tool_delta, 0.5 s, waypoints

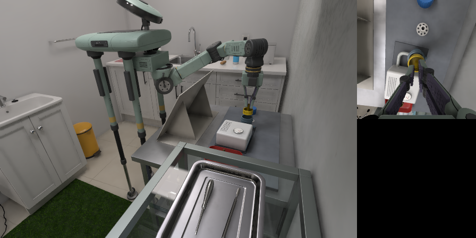R 306 379 809, 0 100 0, 96 0 -29, 9. Base. Camera 544, -3 48 88, 100 6 0

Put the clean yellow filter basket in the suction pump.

R499499511501500500491 B501501500
